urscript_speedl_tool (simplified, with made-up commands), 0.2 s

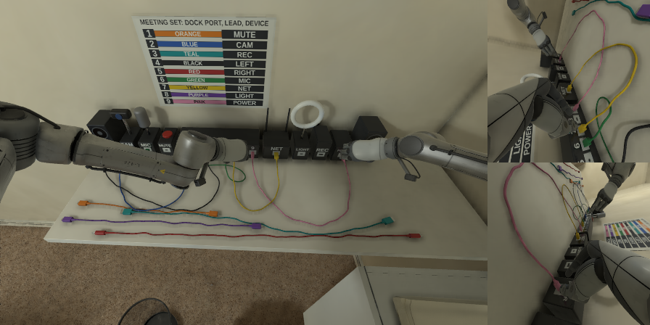R 378 560 547, 3 77 64, -100 0 5, 8, tips 16 33 134, 17 68 135, 7 47 77, -11 43 71. L -33 530 517, -8 76 64, -99 0 -13, 4, tips 16 -36 134, 17 -66 136, 7 -46 77, -11 -44 70. Base. Head 0 47. Camera 631, 0 73 68, 100 0 0

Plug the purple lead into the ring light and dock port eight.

right: speedl(in_tool([0.003, 0.000, -0.082, 0.00, 0.00, 0.00]), a=5)
right: rq_move(234)
right: set_thumb([0.000, 0.000, 0.000])
right: set_index([0.000, 0.000, 0.000])
right: set_middle([0.000, 0.000, 0.000])
right: set_ring([0.000, 0.000, 0.000])
left: speedl(in_tool([0.032, 0.226, -0.030, -0.38, 0.00, -0.47]), a=5)
left: rq_move(245)
left: set_thumb([0.000, 0.000, 0.000])
left: set_index([0.000, 0.000, 0.000])
left: set_middle([0.000, 0.000, 0.000])
left: set_ring([0.000, 0.000, 0.000])
set_base([0.000, 0.000, 0.00])
set_head([0.00, 0.00])
